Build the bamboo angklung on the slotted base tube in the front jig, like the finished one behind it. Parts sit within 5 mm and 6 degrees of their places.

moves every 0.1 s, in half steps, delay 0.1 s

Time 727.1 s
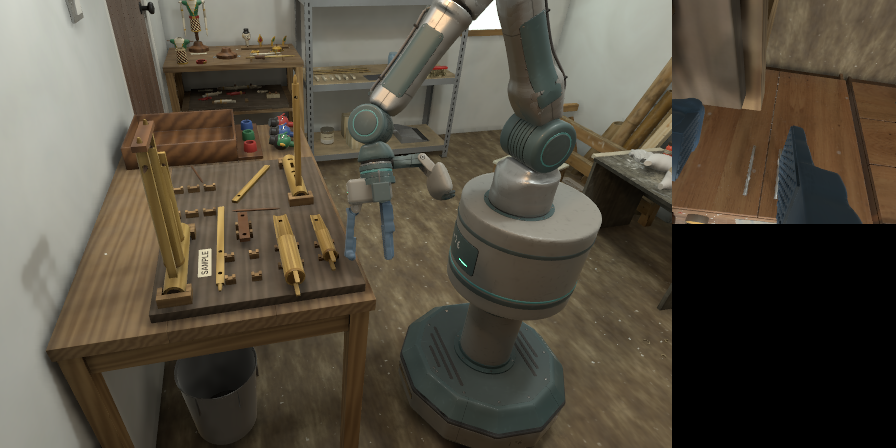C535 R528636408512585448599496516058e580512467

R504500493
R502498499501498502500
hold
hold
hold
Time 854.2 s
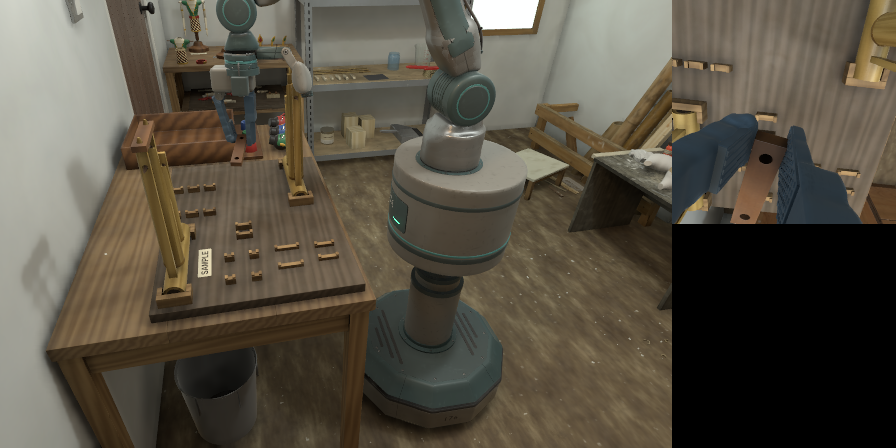C535 R455594467502599489600498504021e538490495

R511390562494492498500
R511392564492490500500
R513396564492488500500
R513402564490488499500
R515408563490488499500
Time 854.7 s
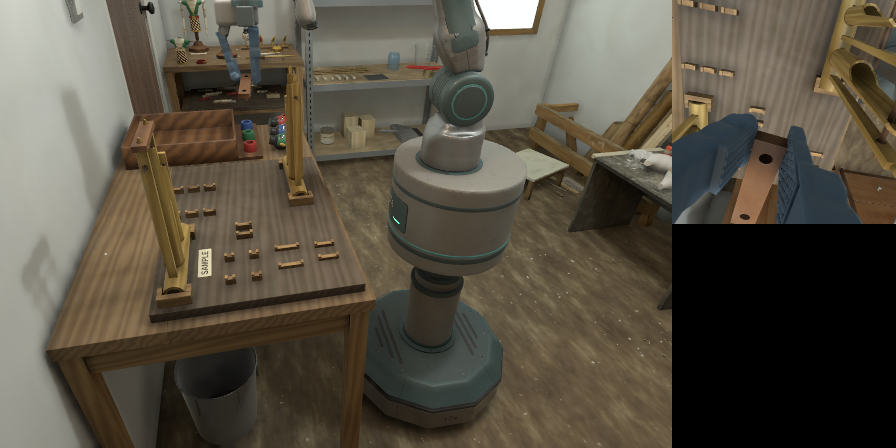C535 R458567483504598482599499513021e548485502

R515422554489488501500
R518440545491488502500
R514464529494492500500
R511480518496494499500
hold
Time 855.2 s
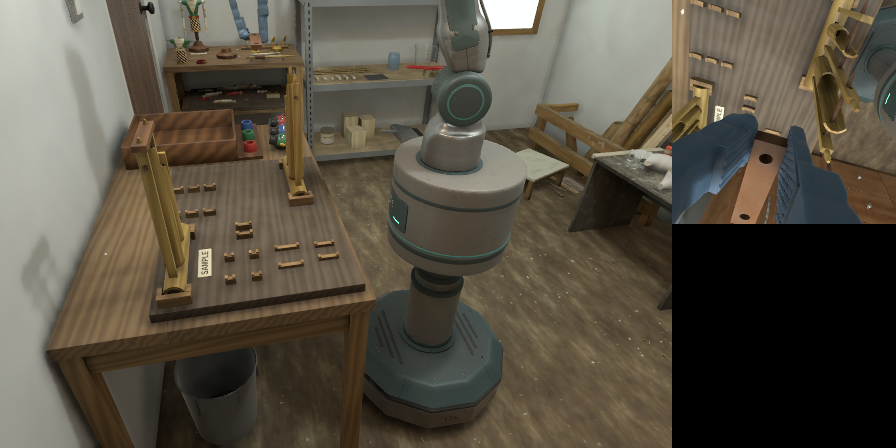C535 R461554493505597475598500522021e552484505

R503496503
hold
hold
R502498499
hold
R503498497
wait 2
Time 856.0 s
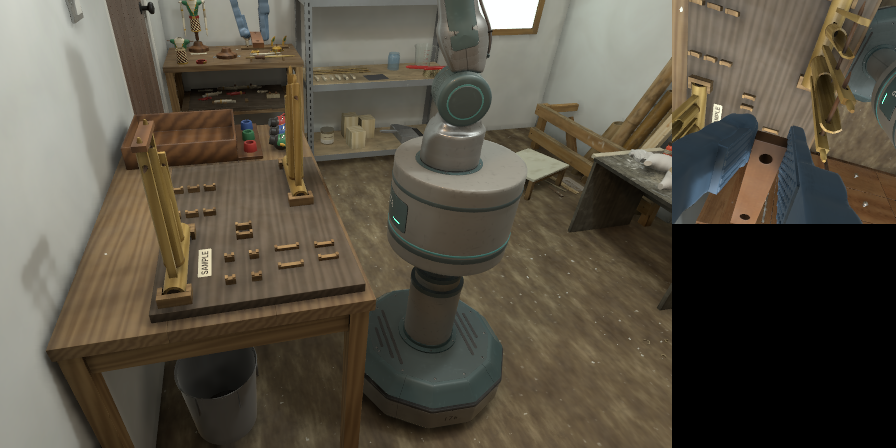C535 R462554493506597475598500522021e552484505

hold
R515504506504500501500
R531512515508500500500
R552520528514500502500
R564526537518498503500
R565530535518498503500
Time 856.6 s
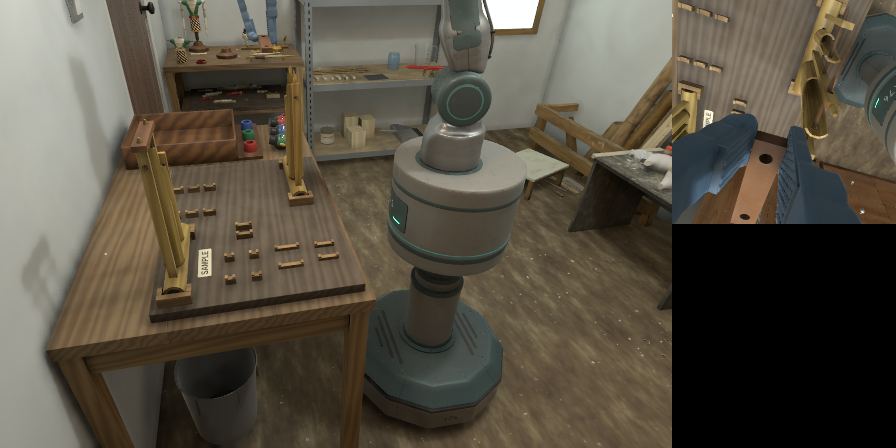C535 R467557496505598480598499522021e558483505

R552532528515498500500
R533532516509500498500
R517530507504500499500
R508524502
R504516499
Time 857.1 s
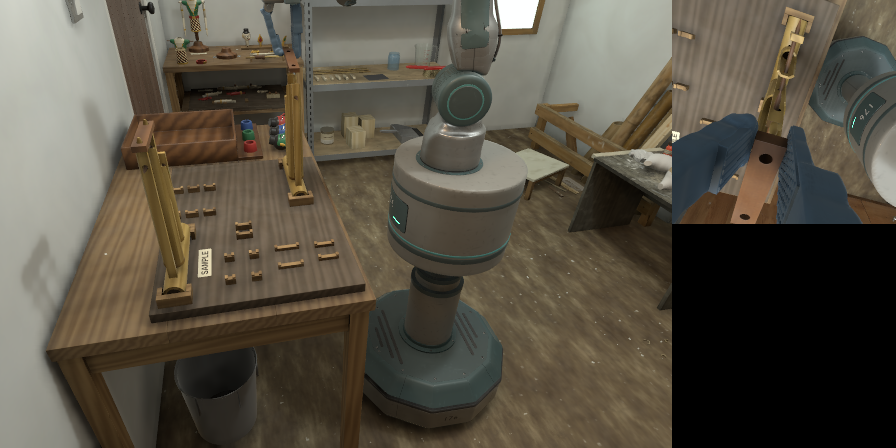C535 R478565503504599490597498523021e568482505

R502510499
R502506499
R502502499
hold
hold
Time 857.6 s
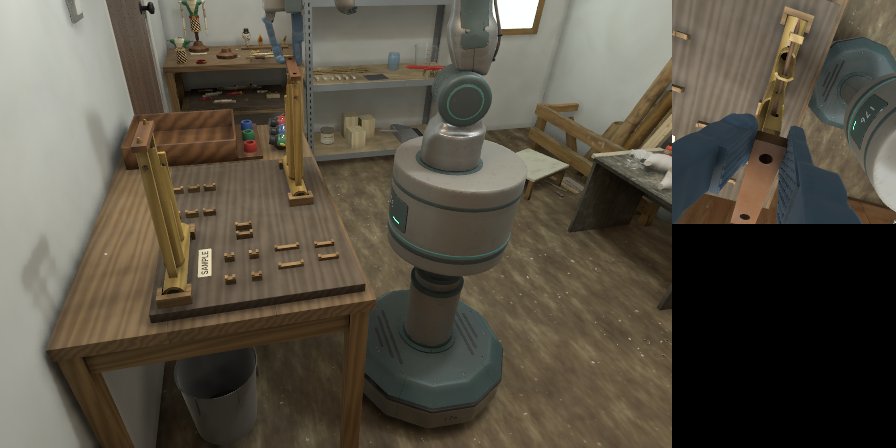C535 R478568502504599490597498523021e568482505

R502500501498500501500
R502502501496500501500
R504506501494500498500
R502508499492500498500
R502508499490500499500
R502508501490500499500
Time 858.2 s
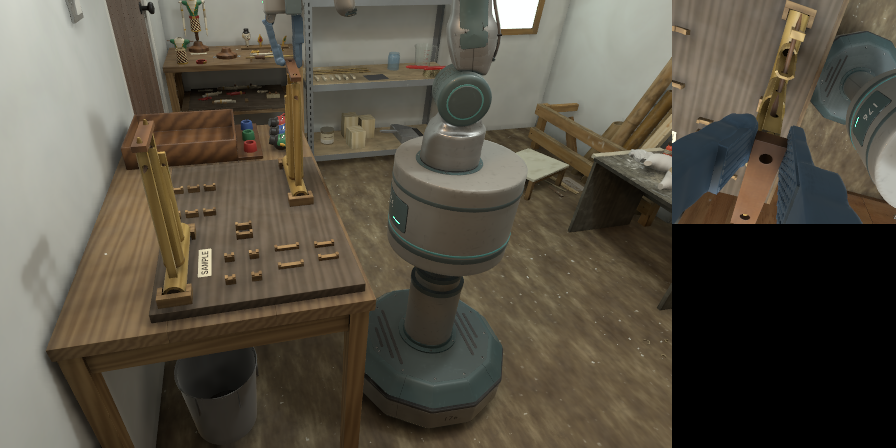C535 R478570502505599485597499523021e567482505

R503508503490500497500
R501508504492500498500
R500508506492500498500
R502508507492500498500
R503506505494500500500
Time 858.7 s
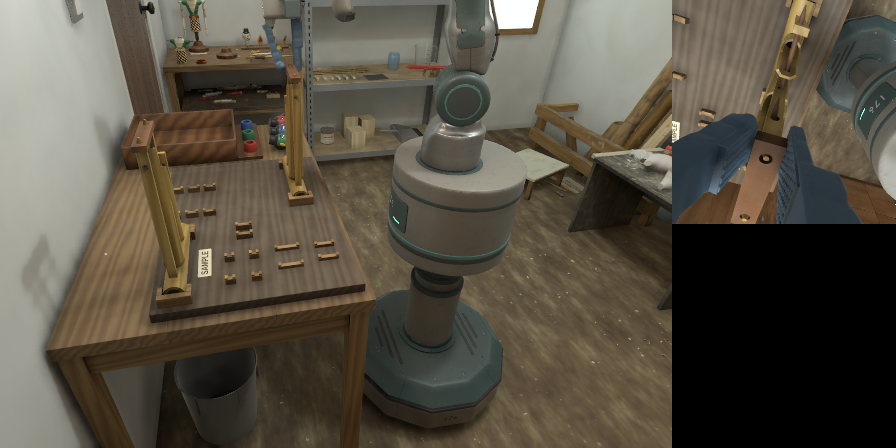C535 R478573503506597478597499523021e564482506

R501508502496500501500
R502508501
R500510500
R502498499
hold
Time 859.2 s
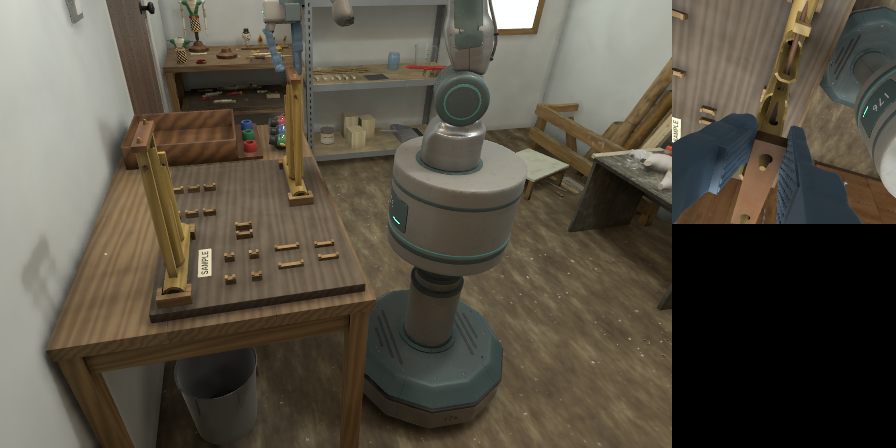C535 R478575504506596474597500523021e563482507

hold
R502498501
hold
hold
R502498499500500500513
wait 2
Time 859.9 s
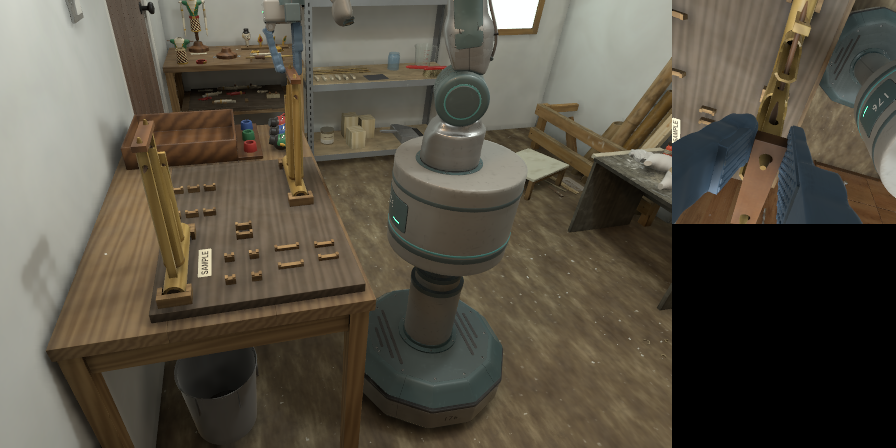C535 R478575504507596474597499523022e563482507

hold
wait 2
R503496503
R504492509
R502482523
R497474539500500500540
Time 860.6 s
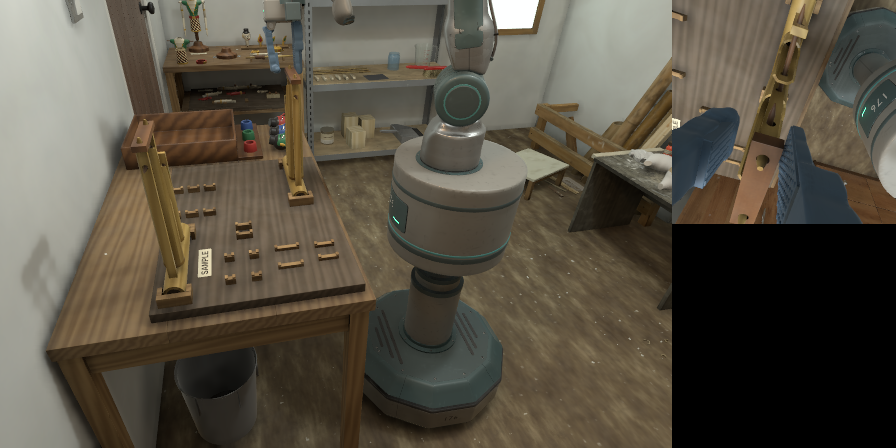C535 R478574505507596474597499523034e563482507

R491468560500500500540
R483466579502502501540
R481470586502502501539
R484476583
R489484559
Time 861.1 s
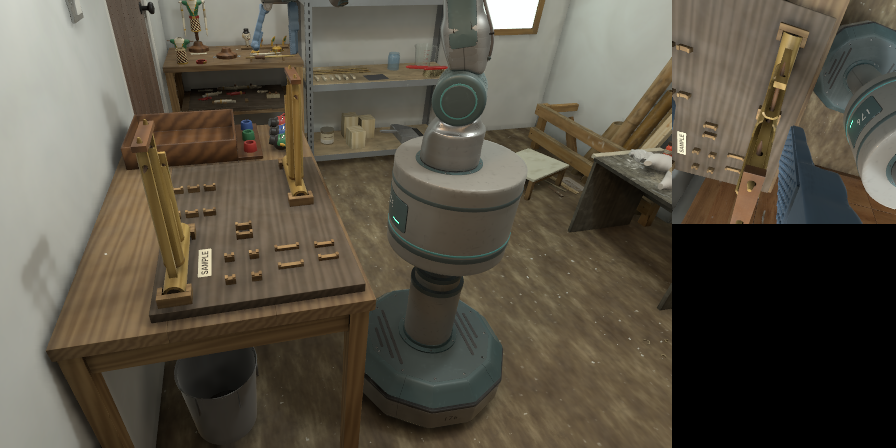C535 R474566523506596474597500522074e559483510

R494490534
R499496512
hold
R502498499
hold
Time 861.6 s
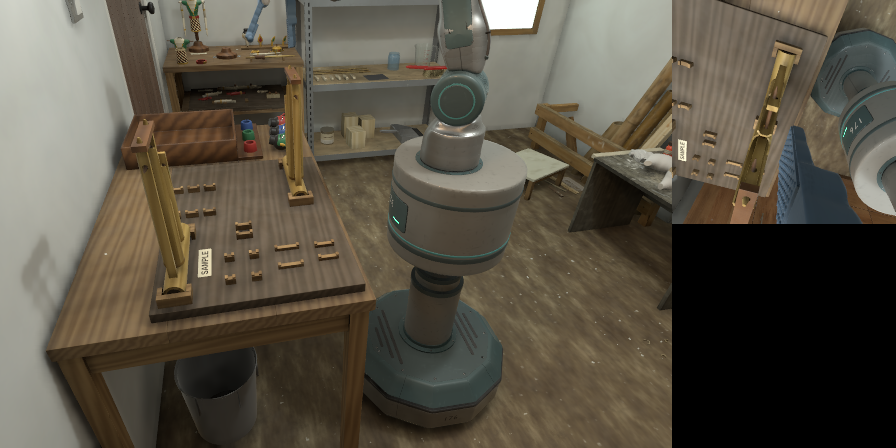C535 R473565530506597475597500522085e555484513

hold
hold
hold
hold
hold
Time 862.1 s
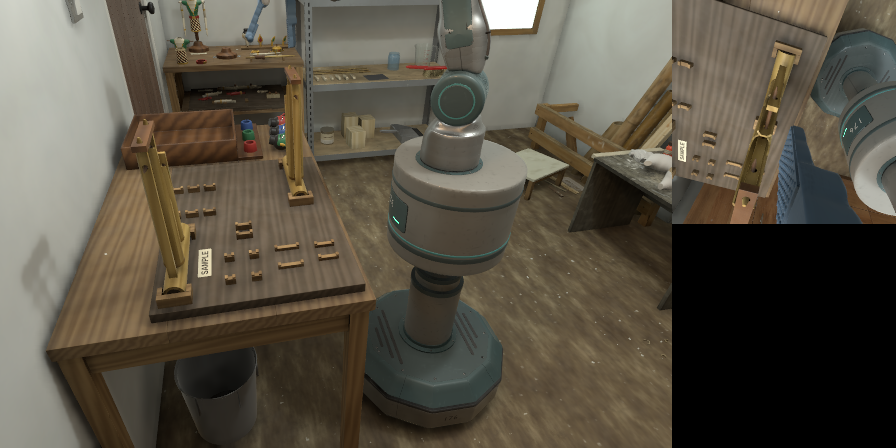C535 R473565530506597475597499522085e555484513

done
